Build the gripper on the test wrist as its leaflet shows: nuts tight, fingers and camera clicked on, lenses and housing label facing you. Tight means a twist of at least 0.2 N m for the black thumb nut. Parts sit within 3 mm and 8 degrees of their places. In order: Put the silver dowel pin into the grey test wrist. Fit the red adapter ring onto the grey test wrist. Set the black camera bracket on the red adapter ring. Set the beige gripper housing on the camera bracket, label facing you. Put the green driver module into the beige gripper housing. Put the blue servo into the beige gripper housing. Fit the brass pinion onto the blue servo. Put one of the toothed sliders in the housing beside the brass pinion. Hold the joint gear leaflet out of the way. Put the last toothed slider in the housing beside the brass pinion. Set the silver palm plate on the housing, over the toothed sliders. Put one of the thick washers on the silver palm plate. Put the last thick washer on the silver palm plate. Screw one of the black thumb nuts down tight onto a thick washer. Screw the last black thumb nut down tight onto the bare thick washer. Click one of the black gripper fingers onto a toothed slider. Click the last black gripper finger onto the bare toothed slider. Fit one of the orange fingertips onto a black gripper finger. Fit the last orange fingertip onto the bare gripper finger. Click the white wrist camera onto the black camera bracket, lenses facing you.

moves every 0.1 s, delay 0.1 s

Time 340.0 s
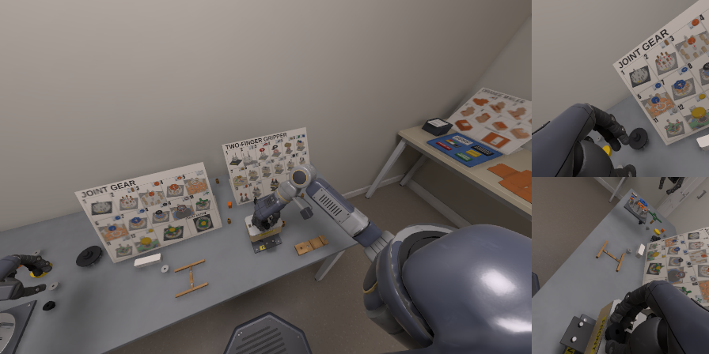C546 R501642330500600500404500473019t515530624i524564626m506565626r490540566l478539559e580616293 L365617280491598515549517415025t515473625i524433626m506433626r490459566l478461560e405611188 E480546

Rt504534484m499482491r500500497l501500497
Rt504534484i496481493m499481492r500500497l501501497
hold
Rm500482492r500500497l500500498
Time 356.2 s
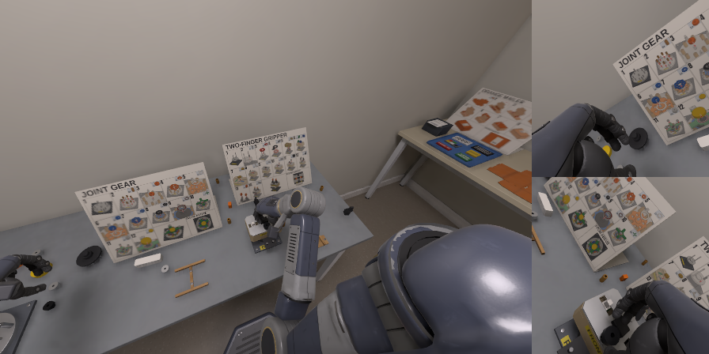C546 R501640330500600500423500564035t515522624i524572625m507572625r490540566l478539560e511625251 L365617281492598515549517415025t515473625i524433626m506433626r490459566l478461560e405611188 E480546

R502508499500503500500
R501505499
hold
hold
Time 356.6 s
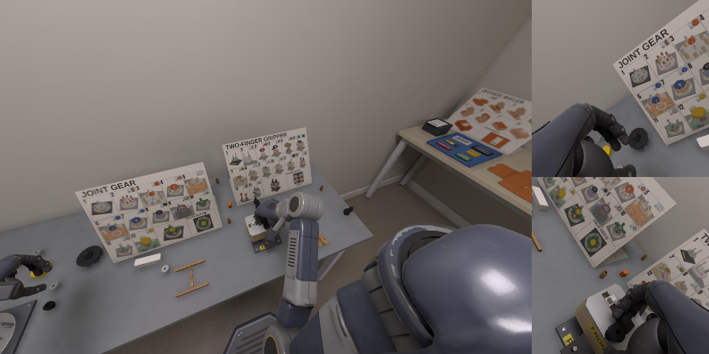C546 R501643330500600500425500566035t515522624i524572625m507572625r490540566l478539560e512626248 L365617281492598515549517415025t515473625i524433626m506433626r490459566l478461560e405611188 E480546

hold
Rt500504500i500496500m500496500
hold
Rt500504500m500495500
Rt500504500i500496500m500495500
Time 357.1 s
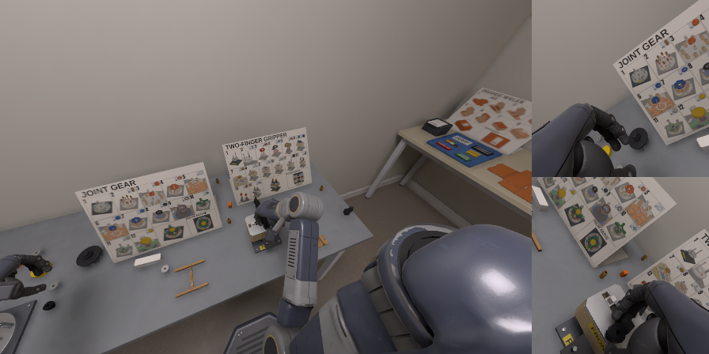C546 R501643330500600500425500566029t515525624i524568625m506568625r490540566l478539560e512626248 L365617281492598515549517415025t515473625i524433626m506433626r490459566l478461560e405611188 E480546

Rt500504500
Rt500504500i500496500m500495500
Rt500504500i499496500m499500500
Rt500499500
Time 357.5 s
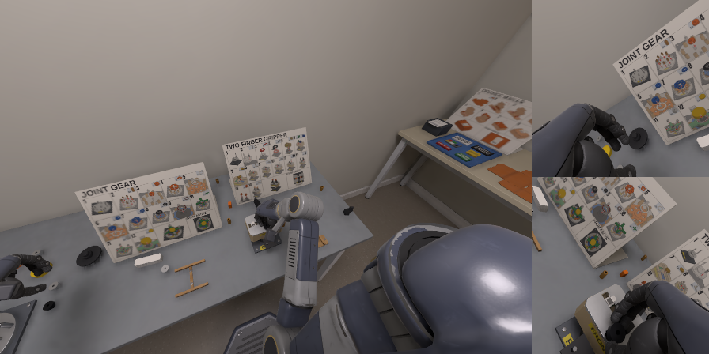C546 R501643330500600500425500566021t515528624i524564625m507564626r490540566l478539560e512626248 L365617281492598515549517415025t515473625i524433626m506433626r490459566l478461560e405611188 E480546

Ri500496501m500501500
Rt501507499i500498500m500496499
R502500500t502522493i499491497m500489496r500500498l501500498
Rt503529489i498488494m500486494r500500497
Ri498488495l501500497
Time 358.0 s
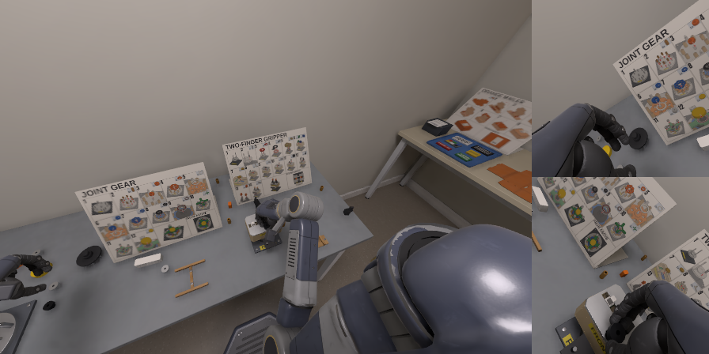C546 R501643330500600500425500566018t515530624i524562626m506564625r490540566l479539559e512626248 L365617281492598515549517415025t515473625i524433626m506433626r490459566l478461560e405611188 E480546

Rt502529489i497486495m499485494r500500497
Rt502529488r500500497l501500497
Rt502531487i497484495m499484493
Rt503535483i497483493m500482491r500500497l500500498
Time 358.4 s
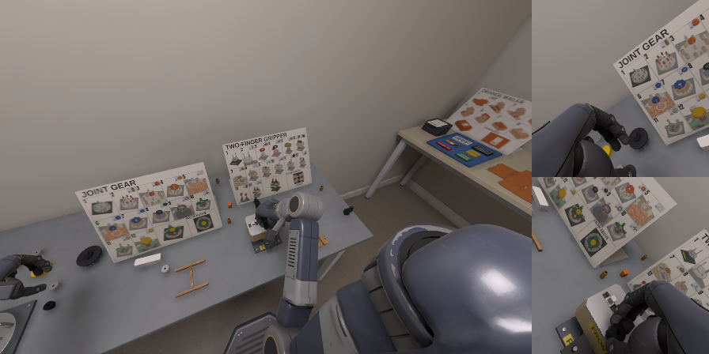C546 R501643330500600500425500566016t516532624i523561625m506563625r490540561l479539555e512626248 L365617281492598515549517415025t515473625i524433626m506433626r490459566l478461560e405611188 E480546

R501500500500511500500t503536482i497482492l500500498e491493489
R501500500500529500500m499481491r500501497l500500498
R501499500500531500500i498483493l500501498
R502499500501517500500
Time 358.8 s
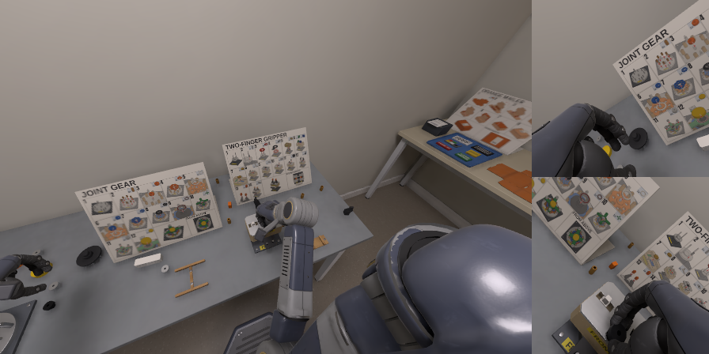C546 R500643329500600499445500583015t511532624i523559624m509564625r490540558l479539553e508622242 L365617281492598515549517415025t515473625i524433626m506433626r490459566l478461560e405611188 E480546

Rt510537483i498486495m496479490r500501499l500501499
hold
hold
R503500501500520500500t512537482r500501499l500501499e483481485
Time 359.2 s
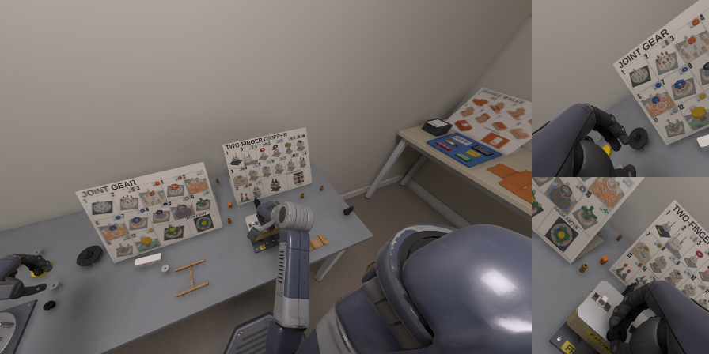C546 R501643330500600500452500588014t511532624i525559625m504563625r490541557l478541552e506620238 L365617281492598515549517415025t515473625i524433626m506433626r490459566l478461560e405611189 E480546

R501499501500536500500
R501499500500526499500i496485493m502483491r499501499
hold
R502499501500502500500t517535483m501480490r500501499
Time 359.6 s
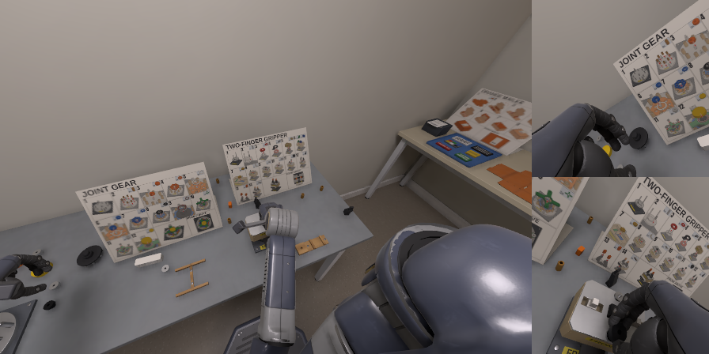C546 R501643330500600500484500599012t507533623i525558624m505564625r490542556l478542551e499611231 L365617281492598515550517415025t515473625i524433626m506433626r490459566l478461560e406611189 E480546

hold
R502499500500503500500t518536482i495487494r500501500
R502499501500512500500
R502499501500521500500
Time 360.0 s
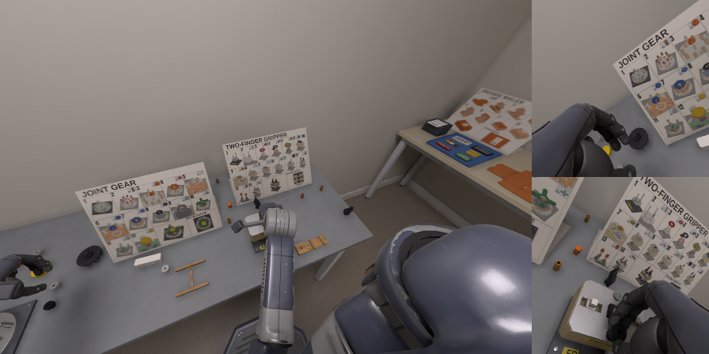C546 R500643330500600500489500599012t507533623i526558624m505564625r490543556l478542551e498610230 L365617281491598515549517415025t515473625i524433626m506433626r490459566l478461560e405611189 E480546

R502499501500516500500t520536481
hold
Rt524537481m500478489
hold
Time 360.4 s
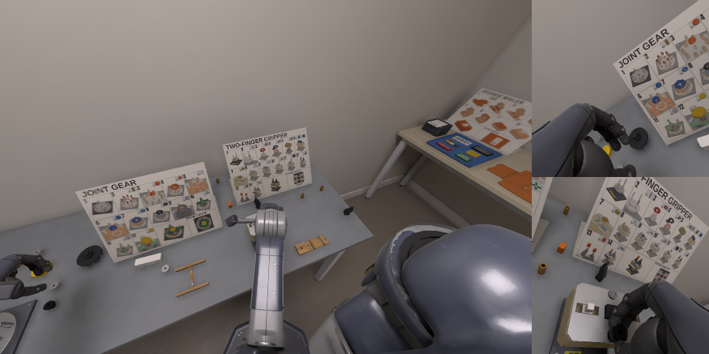C546 R500643330500600500505500600012t504534622i525557624m506564625r490543556l478542551e495605228 L365617281492598515549517415025t515473625i524433626m506433626r490459566l478461560e406611189 E480546

Rt518529488i497490496m498483492
R503499500t507510498i498497499m494493498
Rt500499500i500501500m495500500
Rt500498500i500503500m498501500
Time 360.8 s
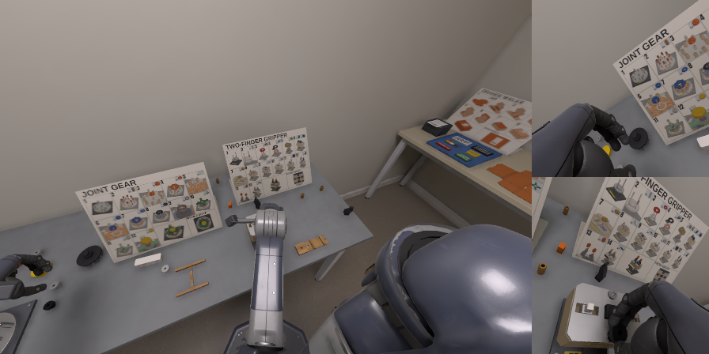C546 R500643330500600500505500600013t504533623i525557624m507565625r490543556l478542551e495605228 L365617281492598515549517415025t515473625i524433626m506433626r490459566l478461560e406611189 E480546

Rt501497500i500504500m499503500
R504499499500501500500t501497500i500504500m499504500
Rt506490501i500511501m500508500r500498503l500499504
R500500499t508491501i500512501m500504500r500499503l500499503
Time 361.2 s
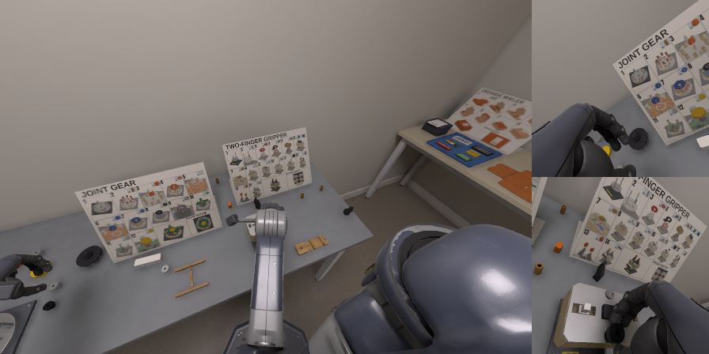C546 R501643330500600500506500600022t504529623i526562624m506569625r490543556l478542551e494605228 L365617281491598515549517415025t515473625i524433626m506433626r490459566l478461560e405611188 E480546

Rt508494501i498510501r500498506l501498506
Rt506499501i498503501l501499503
Rl500500503
Rr500500502l500500502
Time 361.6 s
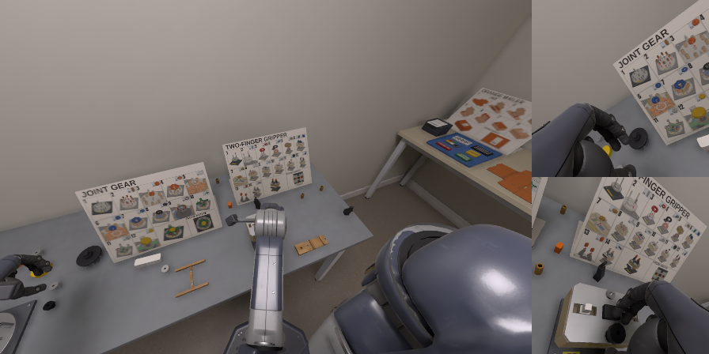C546 R501643330500600500506500600036t513521624i524573626m506572625r490541562l478539557e494605228 L365617281492598515549517415025t515473625i524433626m506433626r490459566l478461560e405611188 E480546

Rt501500500r500500502
Rr500500502
Rr500500502l501500501
R501498499
R502492499e503504502
R502483499r500499501l500500501e504508505
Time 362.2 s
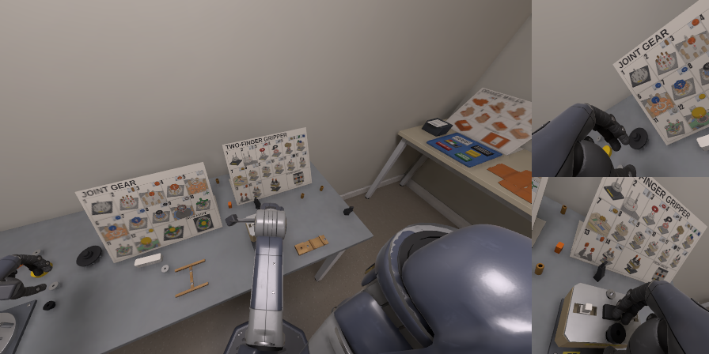C546 R500642330500600500506500600036t515522624i524572626m506572625r490541565l479539559e494605228 L365617281492598515549517415025t515473625i524433626m506433626r490459566l478461560e405611188 E480546

R505471499e496502509
R508462499e492500515
R510457499e490500520
R512458499e484493521
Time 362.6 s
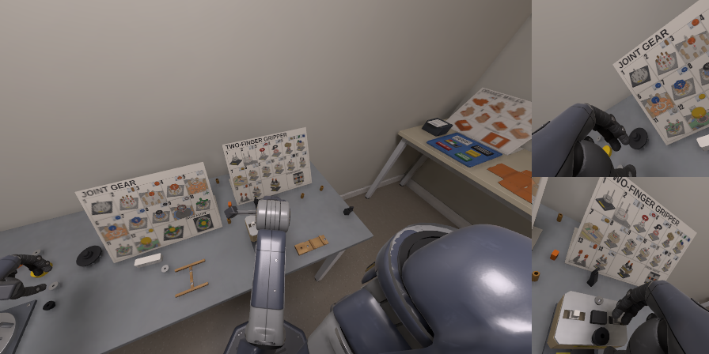C546 R502630330500600500506500600036t515522624i524572626m506572625r490540566l479539560e493606232 L365617281492598515549517415025t515473625i524433626m506433626r490459566l478461560e405611188 E480546

R511467498
R508478499
R504489499
R502497499
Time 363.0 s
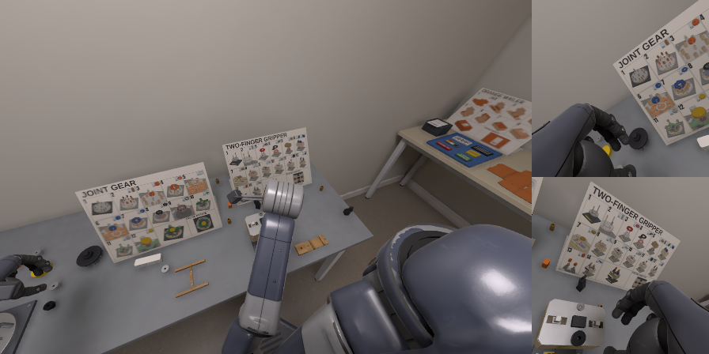C546 R506616329500600500506500600036t515522624i524572626m506572625r490540566l479539560e487602239 L365617281491598515549517415025t515473625i524433626m506433626r490459566l478461560e406611188 E480546

hold
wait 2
R501500501
R502502502501500500500e504506501
R502503503502499500500e508511501
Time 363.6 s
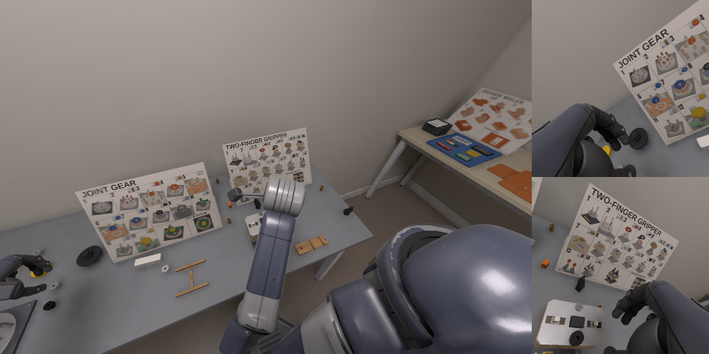C546 R506615329500600500506500600036t515522624i524572626m506572625r490540566l479539560e486602240 L365617281492598515549517415025t515473625i524433626m506433626r490459566l478461560e405611188 E480546

R503505504502499500500e509513501
R503506505503499500500e511515502
R503508506503499500500e515518503
R504509507503498499500e518520504
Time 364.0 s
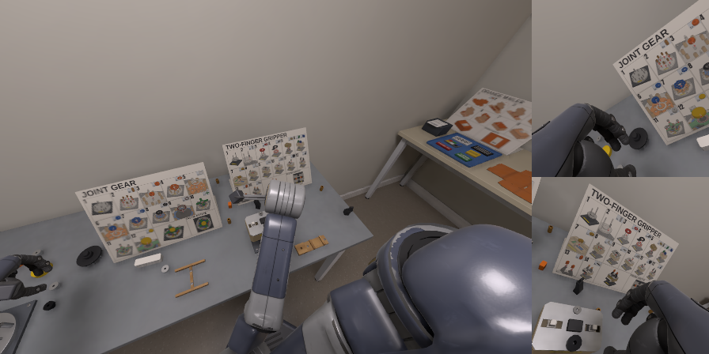C546 R507617332501600503505497600036t515522624i524572626m506572625r490540566l479539560e491607241 L365617281492598515549517415025t515473625i524433626m506433626r490459566l478461560e405611188 E480546

R505510508504498499500e523522504
R507511509504498500500e525523505
R508511510504497500500e528523507
R509511510504497500500e532524508
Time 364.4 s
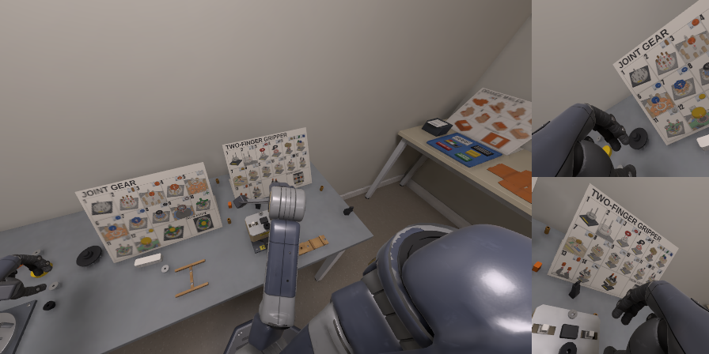C546 R508622336502600508502492600036t515522624i524572626m506572625r490540566l479539560e500617243 L365617281492598515549517415025t515473625i524433626m506433626r490459566l478461560e405611188 E480546

R511512510504497500500e536523509
R513512511503497500500e539521509
R514511511503497500500e542519510
R516511510503497500500e545517511
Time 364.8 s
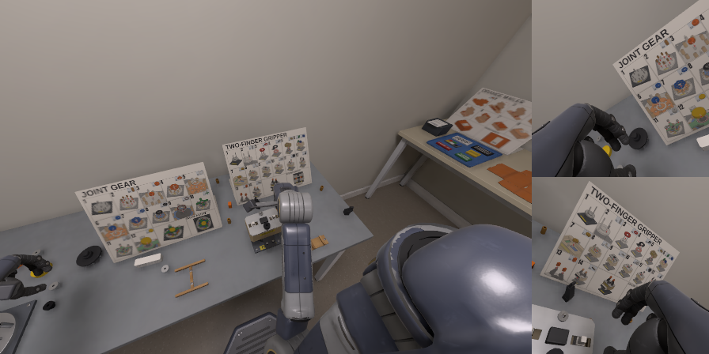C546 R512627341502599514497486599036t515522624i524572626m506572625r490540566l479539560e516627247 L365617281492598515549517415025t515473625i524433626m506433626r490459566l478461560e405611188 E480546

R518509510503496500500e546514511
R519507510502496501500e547510512
R520506510501497501500e548507513
R522504509501498500500e549503513
